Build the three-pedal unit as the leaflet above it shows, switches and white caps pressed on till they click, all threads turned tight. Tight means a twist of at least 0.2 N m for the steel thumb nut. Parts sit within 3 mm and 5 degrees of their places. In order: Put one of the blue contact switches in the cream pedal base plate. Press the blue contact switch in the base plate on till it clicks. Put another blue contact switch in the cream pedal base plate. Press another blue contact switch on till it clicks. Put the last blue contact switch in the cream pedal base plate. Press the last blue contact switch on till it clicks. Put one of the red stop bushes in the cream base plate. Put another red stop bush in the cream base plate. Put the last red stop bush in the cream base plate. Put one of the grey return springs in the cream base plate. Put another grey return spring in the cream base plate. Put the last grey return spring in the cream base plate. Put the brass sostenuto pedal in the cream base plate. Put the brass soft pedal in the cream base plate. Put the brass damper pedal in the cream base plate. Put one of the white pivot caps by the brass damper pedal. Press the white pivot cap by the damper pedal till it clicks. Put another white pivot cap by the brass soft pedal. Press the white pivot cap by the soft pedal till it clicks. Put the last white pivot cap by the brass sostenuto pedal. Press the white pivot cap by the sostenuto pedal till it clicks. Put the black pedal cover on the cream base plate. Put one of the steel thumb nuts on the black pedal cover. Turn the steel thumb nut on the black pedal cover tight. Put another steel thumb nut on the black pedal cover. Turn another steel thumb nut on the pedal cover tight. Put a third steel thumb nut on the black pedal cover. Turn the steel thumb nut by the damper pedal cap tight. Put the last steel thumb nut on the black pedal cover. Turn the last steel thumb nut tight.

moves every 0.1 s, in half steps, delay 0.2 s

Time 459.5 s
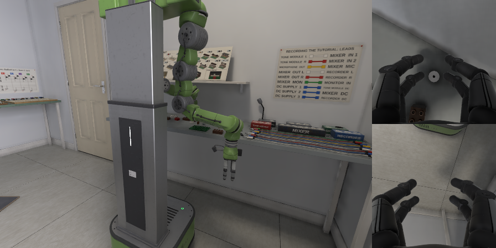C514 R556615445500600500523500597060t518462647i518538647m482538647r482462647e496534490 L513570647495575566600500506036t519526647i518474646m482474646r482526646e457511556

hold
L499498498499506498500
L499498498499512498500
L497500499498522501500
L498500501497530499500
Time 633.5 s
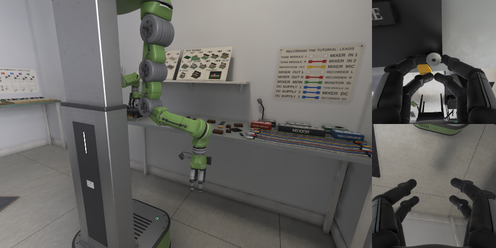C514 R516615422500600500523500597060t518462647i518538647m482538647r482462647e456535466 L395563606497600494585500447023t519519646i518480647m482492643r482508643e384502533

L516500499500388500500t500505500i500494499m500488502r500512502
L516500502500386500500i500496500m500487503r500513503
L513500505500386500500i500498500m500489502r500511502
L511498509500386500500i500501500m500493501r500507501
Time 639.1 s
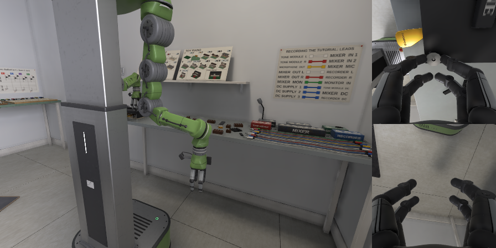C514 R517615422500600500523500597060t518462647i518538647m482538647r482462647e456535466 L401563607505600496557500582021t519518646i518481647m482491643r482510644e385511534

L484498491499616498500t500489496i500518493m500508496r500491496
L482498495500616500500t500488496i500519493m500509497
L483498500500614500500i500517494r500494498
L484498501500604500500t500495499i500508498m500502500r500498500
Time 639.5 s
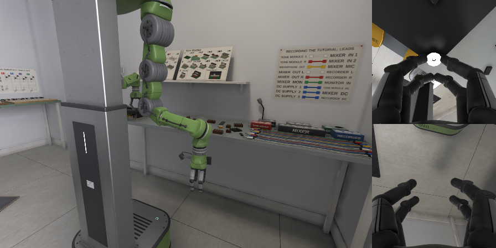C514 R517615422500600500523500597060t518462647i518538647m482538647r482462647e456535466 L398563605501600493599500511020t519517646i518481646m482494642r482507642e385505534

L487498502500590500500t500501500i500499500m500499500r500501500
L496498501500536500500i500499500m500497500r500502500
L505500497500468500500t500502500i500498500m500497500r500503500
L511498495502420499500t500502500i500498500m500497500r500503500
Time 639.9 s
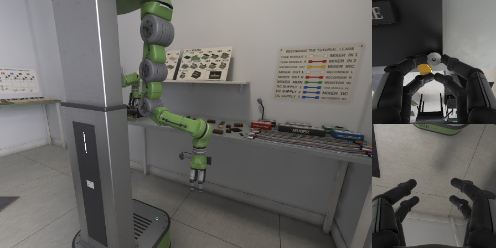C514 R517615422500600500523500597060t518462647i518538647m482538647r482462647e456535466 L395563606496600494583500444022t519519647i518480647m482493643r482508643e385502533

L514500495500396500500t500504499i500496499m500496500r500504500
L516500499500386500500t500505499i500495499m500489502r500510502
L516498502500384500500t500503500i500496500m500488503r500512503
L513498505500384500500i500499500m500489503r500511503
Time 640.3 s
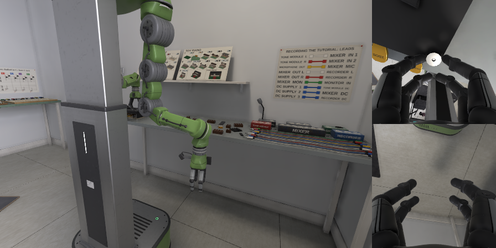C514 R517615422500600500523500597060t518462647i518538647m482538647r482462647e456535466 L397563605500600493600500502029t519522646i518477646m482489642r482512643e385504534

L513500508500384500500t500501500m500493502r500507502
L510500510500384500500t500501500m500496501
L507498514501384502500m500497501r500502501
L503498515501384502500
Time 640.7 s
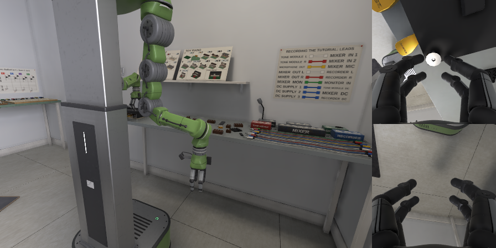C514 R517615422500600500523500597060t518462647i518538647m482538647r482462647e456535466 L401563607505600495564500577034t519525646i518475646m482477646r482523646e385509534

L500498514502384499500
L496500515502384499500
L493498514500384500500
L489498512500384500500
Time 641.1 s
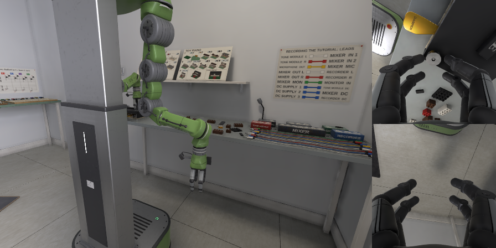C514 R517615422500600500523500597060t518462647i518538647m482538647r482462647e456535466 L402563611507600501483500599034t519525646i518475646m482475646r482525647e385513535

L487498509500384500500
L485500506500384500500
L483500504500384500500
L483500500500386500500
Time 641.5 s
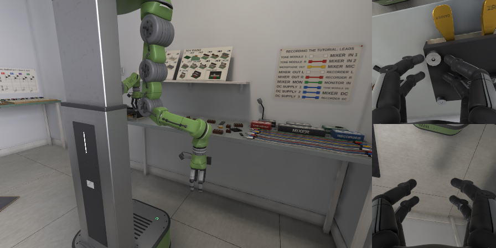C514 R517615422500600500523500597060t518462647i518538647m482538647r482462647e456535466 L399563614503600506414500551034t519525646i518475646m482475647r482525647e385517536

L483498497501386502500e501504502
L483498492501384502500e501502497
L485498488500384500500
L487498487500384500500
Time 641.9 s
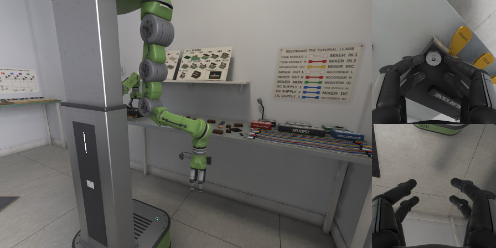C514 R517615422500600500523500597060t518462647i518538647m482538647r482462647e456535466 L395563614497600506405500469034t519525646i518475646m482475647r482525647e385519536

L490498485500384500500
L493500483500384500500
L497500481500384500500
L499498481500384500500
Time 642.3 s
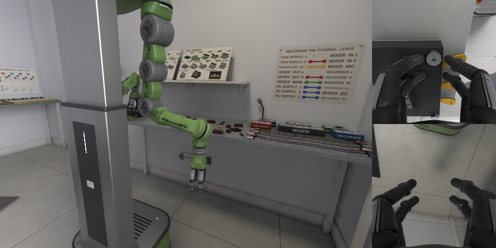C514 R517615422500600500523500597060t518462647i518538647m482538647r482462647e456535466 L393563611494600503452500412034t519525646i518475646m482475647r482525647e385520536

L503498483500386500500m500501500r500499500
L506500484500396500500t500496500i500504500m500505500r500495500
L508500487500410500500
L504498492500440500500i500504500m500505500r500495500
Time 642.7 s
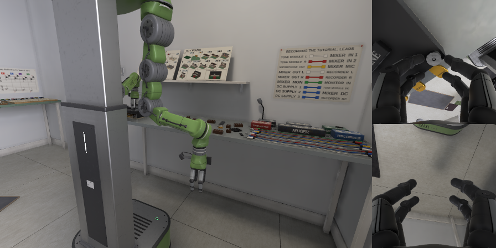C514 R517615422500600500523500597060t518462647i518538647m482538647r482462647e456535466 L393563607494600497545500411034t519525646i518475646m482476647r482524647e385522536

L502498496t500496500i500504500m500504500r500495500
L499498498500496500500i500504500m500503500
Lt500499500i500502500m500501500r500499500
Lt500492497i500514495m500514495r500486495
